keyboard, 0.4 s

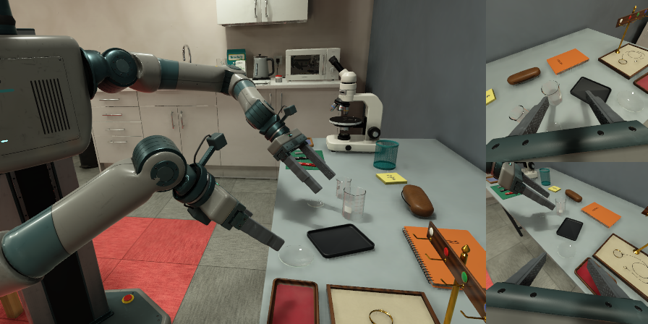R 21 345 537, 60 71 37, 50 3 -86, 103. L 206 352 771, 63 64 -44, -56 0 -83, 93. Camera 466, -1 35 94, 100 4 0

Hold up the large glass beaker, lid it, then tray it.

R> d37 f42 w24 k2 e2 j2 L> d39 f16 w15 k1 e1 l2
